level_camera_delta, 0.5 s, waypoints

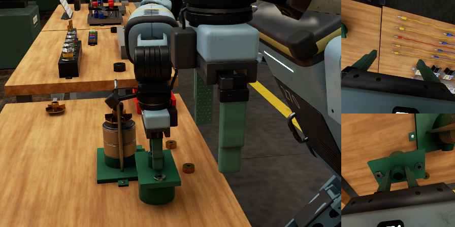R -34 423 811, 1 100 0, -15 1 99, 36. L 46 189 419, 0 100 0, 13 0 -99, 110. Base. Camera 516, 0 37 93, 100 1 0

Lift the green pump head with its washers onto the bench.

R499502499500500500491 L500500500 B500500500
